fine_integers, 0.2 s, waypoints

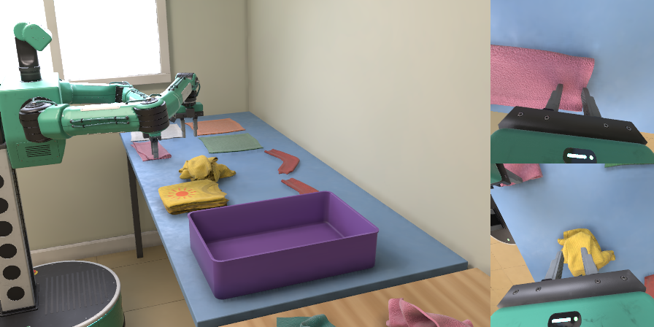R 614 -125 154, 0 0 -100, 100 -1 0, 35. L 500 75 22, 0 1 -100, 0 -100 -1, 38. Base. Camera 187 -2062 740, 30 89 -34, 94 -33 -2
61374,-12505,15378,22288,22097,14,3507,49995,7498,2165,-31360,-40,54,3753,0,0,0

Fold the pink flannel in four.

61371,-12507,15376,22288,22097,15,3507,49983,7499,1784,-31361,-44,54,3754,15,17,2
